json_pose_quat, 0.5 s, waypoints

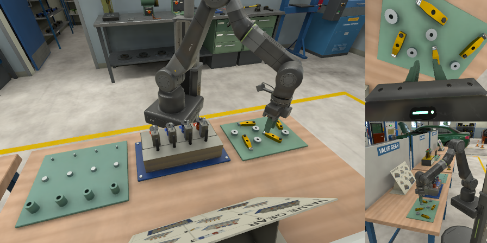R 161 510 69, 0 0 -100, -92 39 0, 31. Base. Camera 819 437 561, -70 -34 -63, -43 90 -1
{"arm": {"position": [0.161, 0.510, 0.069], "rotation": [0.000, -0.551, 0.835, -0.002], "gripper": 0.031}, "base": [0.000, 0.000, 0.000]}

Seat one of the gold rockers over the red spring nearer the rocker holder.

{"arm": {"position": [0.140, 0.534, 0.044], "rotation": [-0.001, -0.572, 0.820, 0.002]}}
